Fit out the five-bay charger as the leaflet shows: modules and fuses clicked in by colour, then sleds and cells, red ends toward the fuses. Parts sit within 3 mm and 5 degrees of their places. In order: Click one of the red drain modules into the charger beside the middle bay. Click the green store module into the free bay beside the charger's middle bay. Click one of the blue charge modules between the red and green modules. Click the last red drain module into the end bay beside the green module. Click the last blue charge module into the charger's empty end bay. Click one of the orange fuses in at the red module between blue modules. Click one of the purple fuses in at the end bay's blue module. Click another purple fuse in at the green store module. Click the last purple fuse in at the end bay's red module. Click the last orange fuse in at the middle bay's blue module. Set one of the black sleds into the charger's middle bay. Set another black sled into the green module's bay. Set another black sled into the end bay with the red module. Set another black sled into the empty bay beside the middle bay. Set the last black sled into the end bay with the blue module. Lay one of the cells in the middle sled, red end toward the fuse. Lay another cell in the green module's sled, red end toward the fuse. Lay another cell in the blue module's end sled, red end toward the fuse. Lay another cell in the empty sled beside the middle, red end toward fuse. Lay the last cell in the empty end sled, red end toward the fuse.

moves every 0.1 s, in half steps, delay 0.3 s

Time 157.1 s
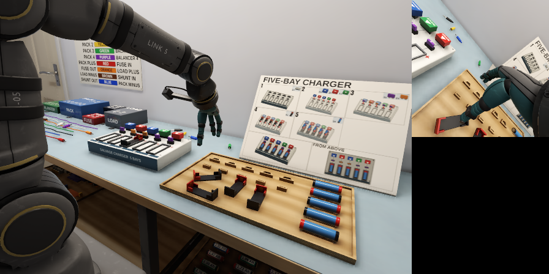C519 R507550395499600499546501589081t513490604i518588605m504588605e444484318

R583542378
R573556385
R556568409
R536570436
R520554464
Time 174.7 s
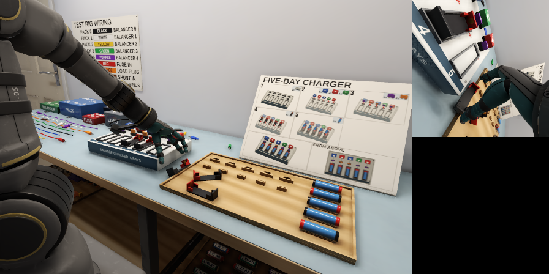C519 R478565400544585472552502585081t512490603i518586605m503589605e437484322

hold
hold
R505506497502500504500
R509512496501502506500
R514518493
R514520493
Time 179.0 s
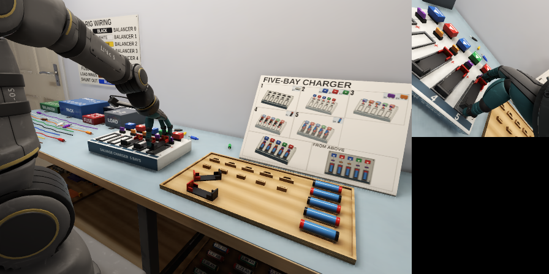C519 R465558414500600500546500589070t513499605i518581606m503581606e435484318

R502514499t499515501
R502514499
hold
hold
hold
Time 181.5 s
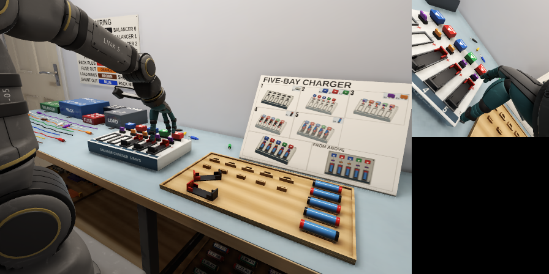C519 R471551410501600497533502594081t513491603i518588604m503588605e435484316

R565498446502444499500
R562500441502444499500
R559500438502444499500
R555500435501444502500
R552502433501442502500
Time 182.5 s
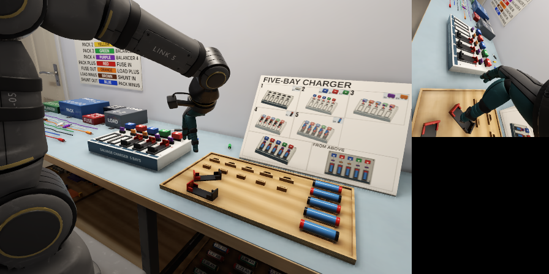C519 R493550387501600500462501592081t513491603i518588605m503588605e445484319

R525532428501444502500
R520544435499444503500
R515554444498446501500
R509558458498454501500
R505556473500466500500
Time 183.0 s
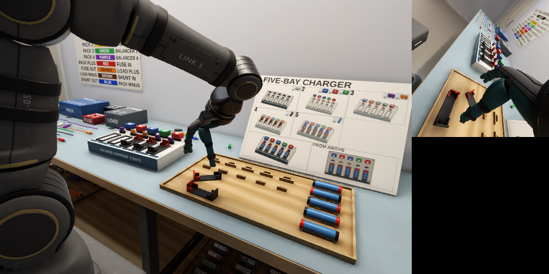C519 R498555373500600501431500572081t513491603i518588605m503588605e452485322

R504542485500480500500
hold
hold
hold
hold
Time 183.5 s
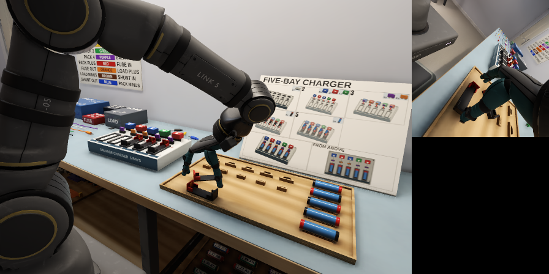C519 R499565367500600500417500555081t513491603i518588605m503588605e458487326

hold
R501508502500498500500
R501514502
R501522502
R501524502
R501522502
R501518502
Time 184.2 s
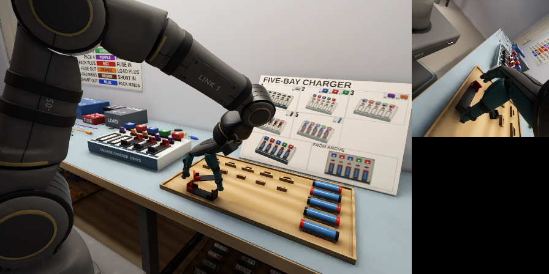C519 R499566367500600500416500554081t513491603i518588605m503588605e459487326

hold
hold
hold
hold
Rt500507501i500497501m500498500
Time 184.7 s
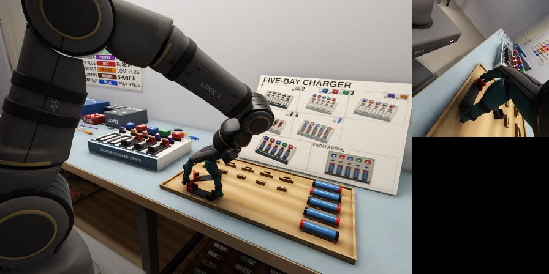C519 R499570368500600500416500554081t513491603i518588605m503588605e460488327

Rt500509501i500492501m500492500
Ri500489501m500489500
Rt500506500i500496500m500496500
Rt499500500i500503500
Rt500508501i500498501m500499500
Rt500513501i500491501m500495500
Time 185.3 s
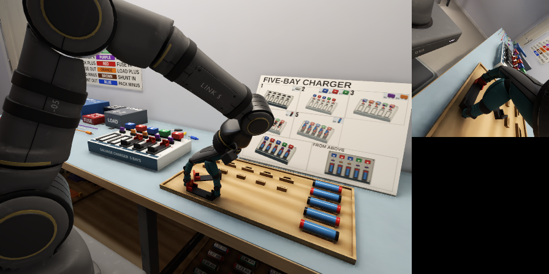C519 R499570368500600500416500554071t513497604i518581605m503581605e460488327

Rt501519501i499487501m500493500
R502496499i499490501m500493500
R500478500t501519500i499490501m500493500
R500456504500502500500i500490501
R499430525500514500500
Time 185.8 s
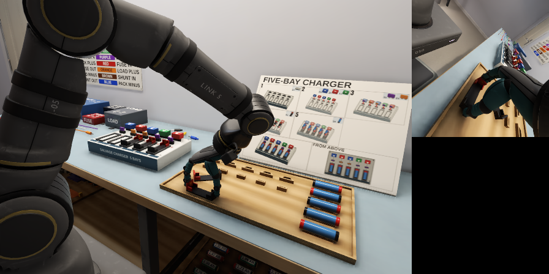C519 R499570368500600500416500554069t513499605i518581606m503581605e460488327

R495414554500526500500
R488416586500540500500
R482430609500548500500
R473448624500552500500
R464464633501554502500
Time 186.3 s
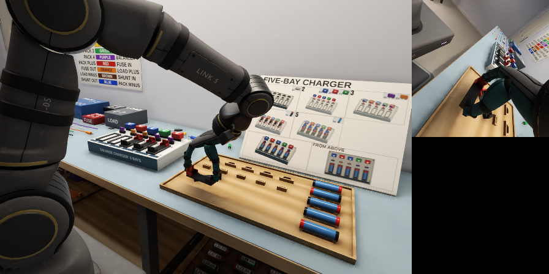C519 R499558374501600500422500562069t513500604i518581606m503581605e456486325

R454474635501554502500
R445482633503554501500
R433488628502554499500
R423492622502556499500
R410496612502556499500
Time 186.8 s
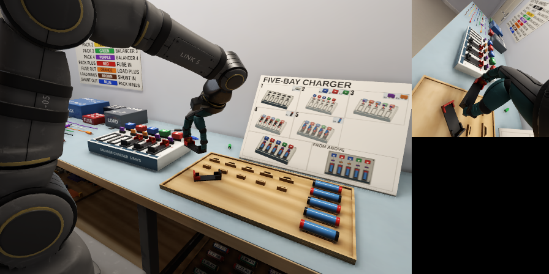C519 R492551398500600499448501585069t513500604i518581606m503581605e452486327

R398500602502554499500
R389500592502554499500
R379500581502554499500
R373498568503554501500
R367500555503554501500
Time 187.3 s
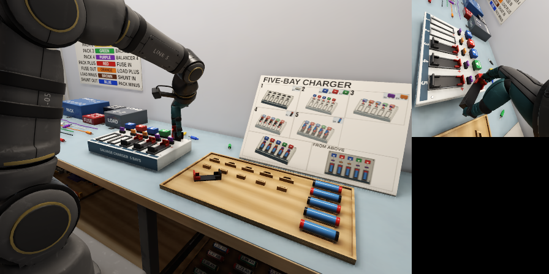C519 R475550419500600499482501598069t513500604i518581606m503581605e447485328

R362498545503554501500
R359500535503556501500
R359508526504556500500
R366518516504554500500
R391534508504546498500t500517500i500489501
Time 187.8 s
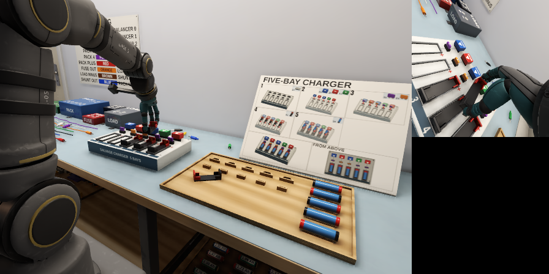C519 R450550430500600499517501599069t513500604i518581606m503581605e442485329

R422544504504536498500
R457538503
hold
R494510501501504502500
R500502500
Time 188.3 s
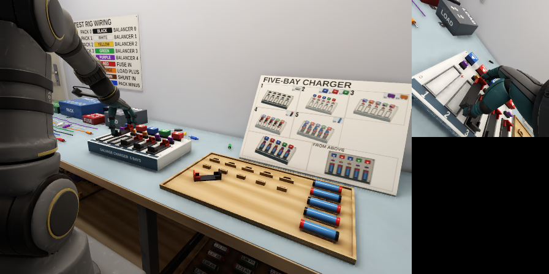C519 R429556433501600500544499590069t513500604i518581606m503581605e438487335

hold
hold
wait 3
R504498498
hold
hold
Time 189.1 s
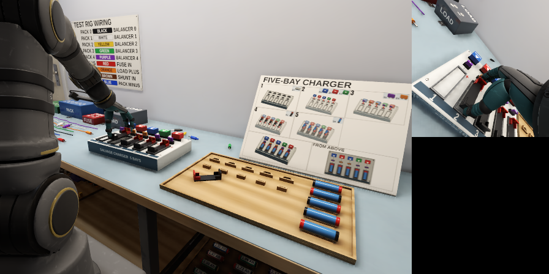C519 R428557433500600501545499589069t513500604i518581606m503581605e438487335

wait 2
R500506500497504499500
R500510500495504498500
R500514500
R500514500497502499500
R500516500
R500516500
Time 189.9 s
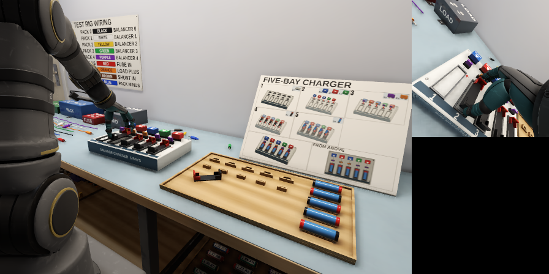C519 R428558432501600499546501589069t513500604i518581606m503581605e438487336

hold
hold
R502502499
hold
hold
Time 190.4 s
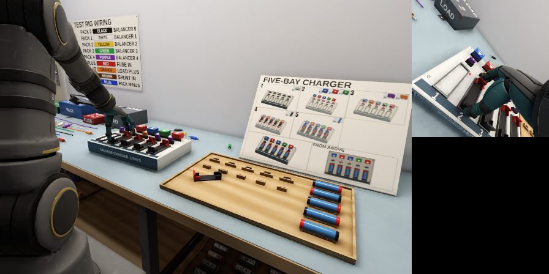C519 R428561433501600498547501588069t513499604i518581606m503581605e438488337

R502500499t500509501i500495501m500496500
Rt500499500i500499500m500499500
Ri500501500m500501500
R502498499t500499500i500502500m500502500
Rt500499500i500502500m500503500
Rt500498500i500503500m500503500
R503492501t500493499i500505499m500506500
R503484501m500504500
R502470499
R504456498
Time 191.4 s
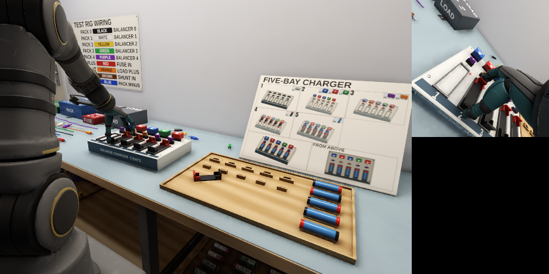C519 R428561432501600498547501588079t512495604i518586605m503586605e438488337

R518450496500490500500
R536448492500478500500
R556458486501464502500
R567472483501454502500
R575484480501448502500
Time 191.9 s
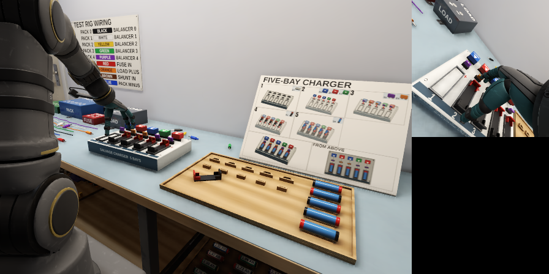C519 R430553432501600498544501590081t512490603i518588604m503588605e438486334

R578492478500446500500
R579496475500446500500
R580498472500444500500
R577498471502444499500
R576498470503444501500
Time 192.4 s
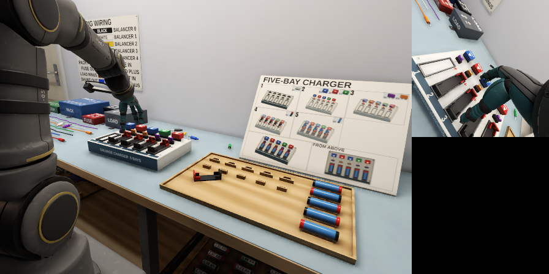C519 R443550428501600498513502599081t512490603i518588604m503588605e441485326

R574498469503444501500
R576498468503442501500
R575498466503442501500
R574498464501442502500
R570498462500444500500
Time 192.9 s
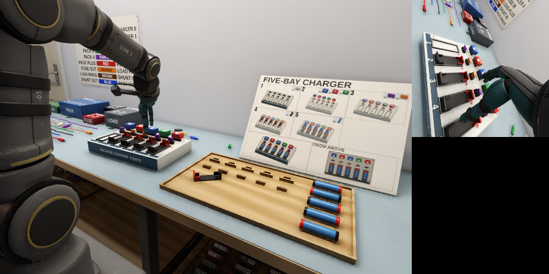C519 R458550422501600499477501597081t512490603i518588604m503588605e443485325

R571498459500444500500
R569500458500444500500
R569500455501444502500
R567502454501444502500
R568504452500444500500
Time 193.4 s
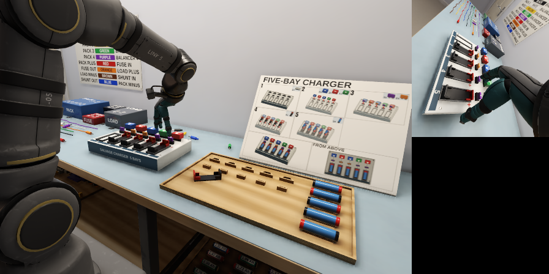C519 R471550415501600500443501582081t512490603i518588604m503588605e449486330

R565504451500444500500
R565508451500444500500
R564510449498444501500
R562512448498444501500
R561514446498444501500
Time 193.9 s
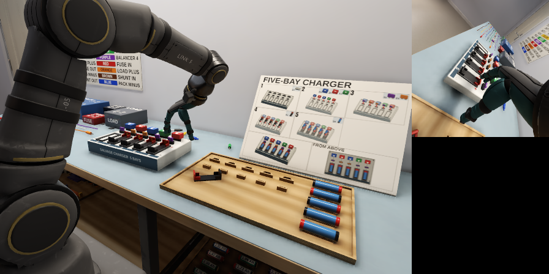C519 R484550406501600501417500555081t512490603i518588604m503588605e457489335

R558518445498444501500
R555524444500444500500
R552530446500444500500
R546538449500446500500
R540546454498446501500
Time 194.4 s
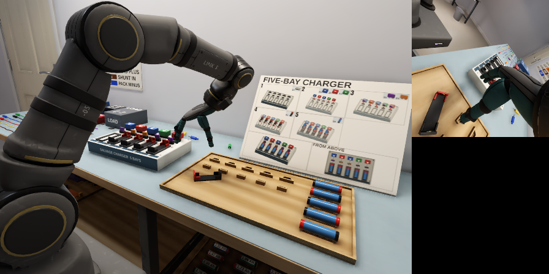C519 R495553395500600500402500521081t512490603i518588604m503588605e465494340

R530552466498456501500
R520552477498464501500
R512540488
hold
hold
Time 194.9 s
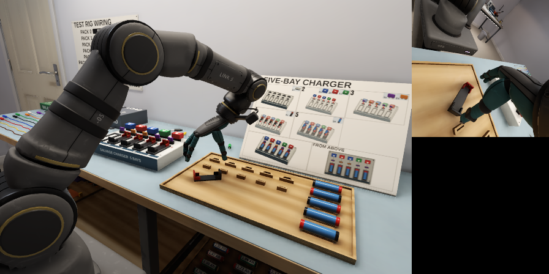C519 R502562387500600500401500489081t512490603i518588604m503588605e471498343

hold
R500500500
hold
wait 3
R498500501
hold
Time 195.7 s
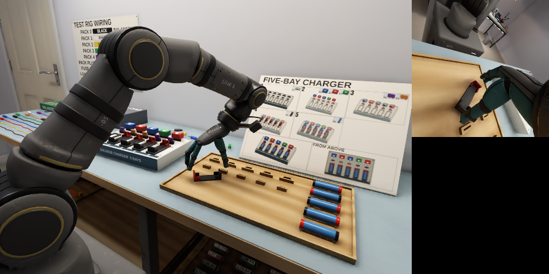C519 R503565386500600500401500484081t512490603i518588604m503588605e472499344

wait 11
R500506500
R500514500
R500522500
R502526499
R502522499
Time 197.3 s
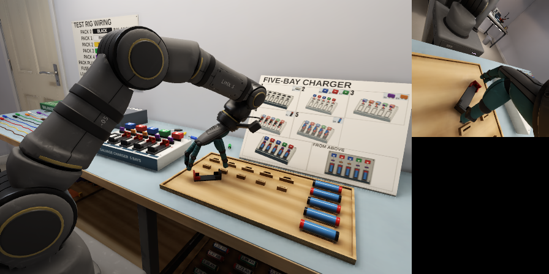C519 R502566386500600500401500484081t512490603i518588604m503588605e472499344

R502516499
hold
R500504500
hold
hold
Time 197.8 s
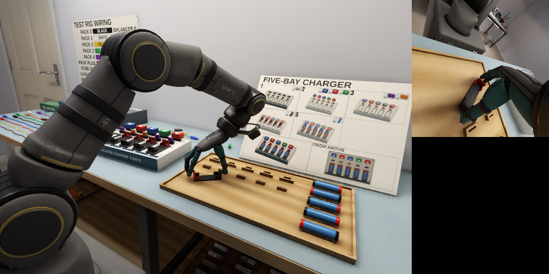C519 R503570386500600500401500484081t512490603i518588604m503588605e472500344

hold
Rt500505501i500496501m500498500
Rt500510501i500492501m500493500
Rm500489500
Rt500507501i500495500m500495500
Rt500501500i500501500m500495500
Rt500508501i500497501m500499500
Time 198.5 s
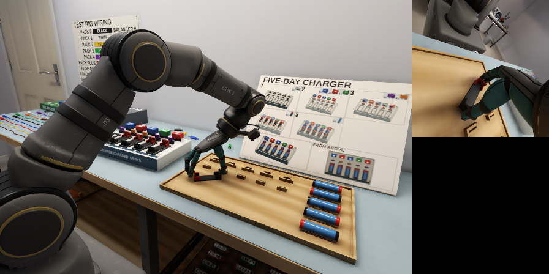C519 R503570386500600500401500484072t512497604i518582605m503582605e472500344

Rt501515501i499492501m500497500
Rt501521501i499488501m500495500
Rm500493500
R500482500t500519500
R500460500t500518500i500488501
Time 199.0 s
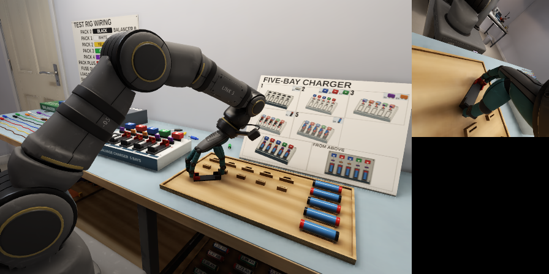C519 R503570386500600500401500484069t513499604i518581605m503582605e472500344

R495438509502510499500
R488424521500524500500
R477426540500538500500
R467436556500546500500
R459450567500552500500
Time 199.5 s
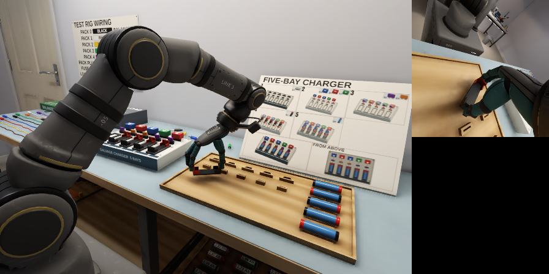C519 R502563388500600500401500488069t512500604i518581605m503581605e471499343

R453462572500554500500
R449470574500554500500
R445476575501554502500
R442482573501554502500
R439486572501554502500
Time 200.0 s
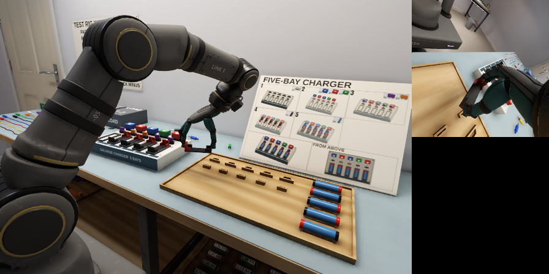C519 R494553399501600499402501520069t512500604i518581605m503581605e466496342

R436490569500556500500
R433492568500556500500
R429494565502554499500
R428496562503554501500
R426498558503554501500
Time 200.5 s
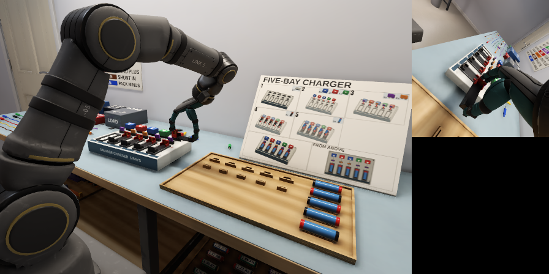C519 R483550413500600499416501554069t512500604i518581605m503581605e460492341

R424498554501554502500
R421498552500554500500
R419498548500554500500
R415498545502554499500
R414498542502554499500
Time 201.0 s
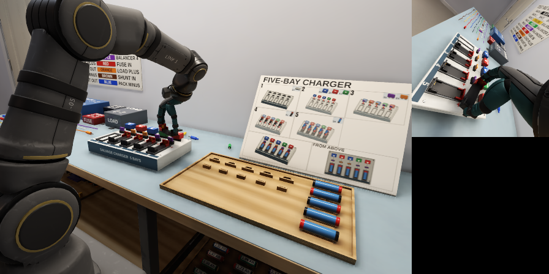C519 R468550425500600499440500580069t512500604i518581605m503581605e452489337

R413498536502556499500
R412500534500556500500
R410500530501556502500
R408500527501554502500
R407498523503554501500
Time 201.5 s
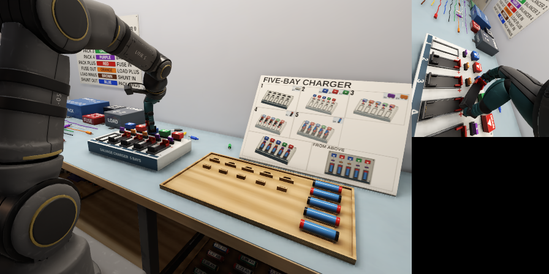C519 R452550433500600499473501596069t512500604i518581605m503581605e445487334

R405498519503554501500
R406498517503556501500
R407500514503556501500
R410510510502556499500
R413520509502556499500
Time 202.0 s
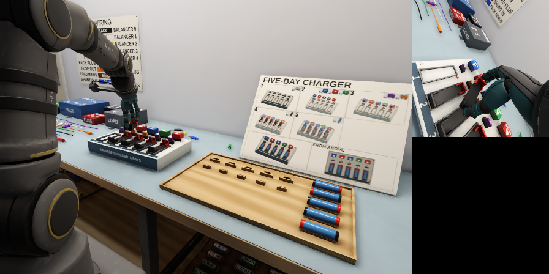C519 R434550437500600499508501600069t512500604i518581605m503581605e439487334

R427532506502548499500
R448542503502538499500
R470536501503524501500
hold
hold
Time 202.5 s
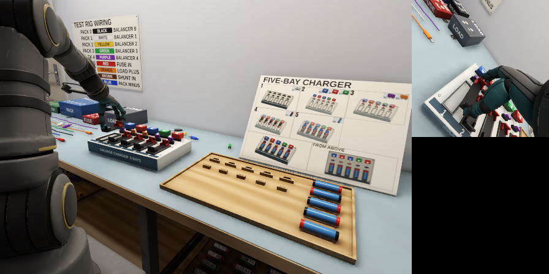C519 R418554439500600500540500591069t512500604i518581605m503581605e432489340

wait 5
R504498500
hold
hold
hold
R502504499499502498500
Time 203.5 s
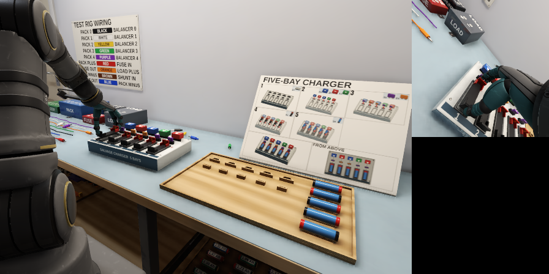C519 R416557439500600501545499589069t512500604i518581605m503581605e430490342

R501508497501502497500
R501512497
R501514497
R502514499
R502514499
hold
R502506499
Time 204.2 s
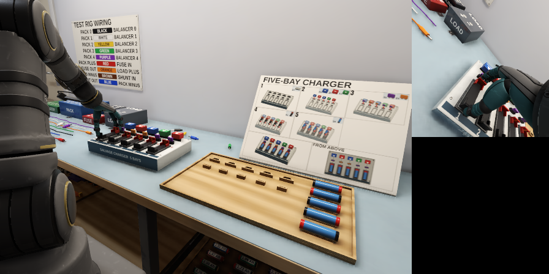C519 R416559439501600501546499589069t512500604i518581605m503581605e430490342

hold
hold
Rt500513500i500491501m500495500
R502500499t500504500i500497500m500498500
Rt500499500i500501500m500501500
Rt500499500m500502500
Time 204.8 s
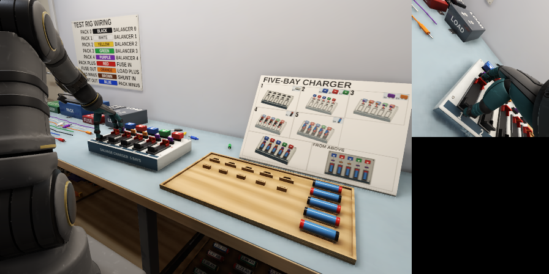C519 R416561439501600501546499589070t512499604i518581605m503582605e430490342

R502498499t500499500i500502500m500502500
Rt500498500i500502500m500503500
R503492501t500494500i500505499m500505500
R503484501t501493499i500505499m500505500
R503468501
R502456499i500501500
R502454499t500499500
R502460499
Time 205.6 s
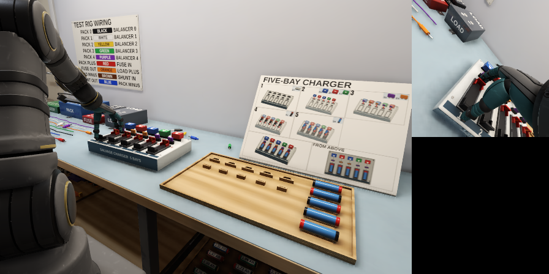C519 R416559439501600501546499589081t513491603i518588604m503588605e430490342

R503472501
hold
hold
hold
hold
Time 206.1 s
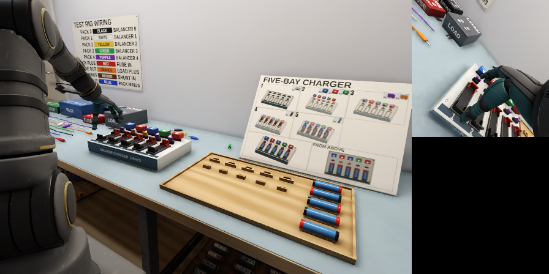C519 R416552439501600501546498589081t512490603i518588604m503589605e431489341

R523492498t500502501i500494501m500497500
R550486498t500508501i500489501m500491500
R591484496500502500500t500511501i500486501m500488500
R623486492t500513500i500488500m500488500
R647492487t500511500i500489500m500488500
R658496481500502500500t500511500i500490500m500488500
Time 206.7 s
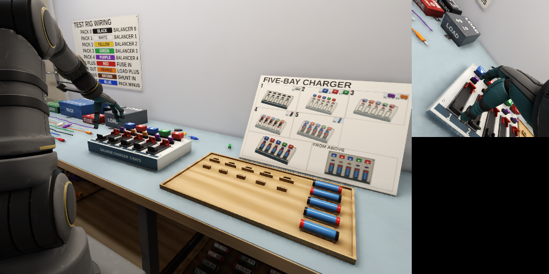C519 R420551438501600501546498589075t513495604i518580606m503583605e432489339

R660498478t500513500i500489500m500488500
R662498473500502500500t500511500i500495500m500493500
R660498467t500504500i500496500m500495500
R660498463500502500500t500503500m500496500
R657500457500502500500t500501500i500497500m500499500
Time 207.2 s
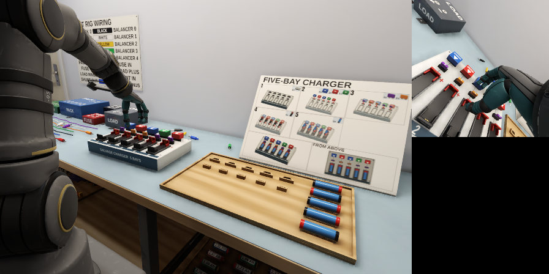C519 R447550436501600501547499588039t513512605i518563606m503565605e439486334

R654498452t500507499i500494499m500498500
R652500447500502500500t500501500i500499500
R651500440500502500500t500501500i500501500
R648500435
R646498429500502500500
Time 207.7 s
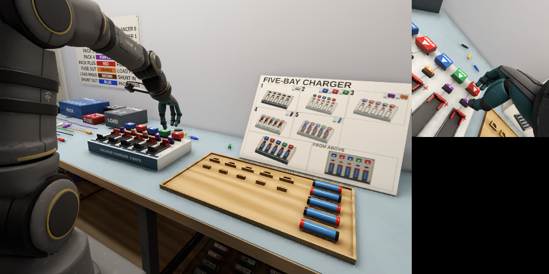C519 R477550428501600501548499588029t513519604i518558605m503561605e444486330

R643498424
R641498419500502500500
R638500413
R634498411500502500500
R629500404
